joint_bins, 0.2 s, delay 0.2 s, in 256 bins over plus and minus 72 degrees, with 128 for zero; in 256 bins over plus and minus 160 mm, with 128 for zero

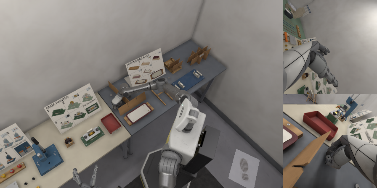R joints 43 43 -51 80 82 -51 -37, 681 -215 17, -1 0 -100, 42 91 0, 13, tips 16 35 134, 26 64 135, 7 65 135, -11 44 63. L joints -21 56 29 134 64 -17 103, 508 452 488, 57 -81 17, -82 -57 2, 104, tips 9 10 133, 25 -112 135, 7 -113 135, -11 -113 131. Torso joints 807. Base. Camera 146 596 1735, 19 -51 -84, -91 -41 4

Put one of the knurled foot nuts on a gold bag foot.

128 129 128 129 128 127 129 0 128 128 128 128 128 128 128 128 128 128 129 128 128 128 128 128 128 128 128 255 128 128 128 128 128 128 128 128 128 128 128 128 128 128 128 128
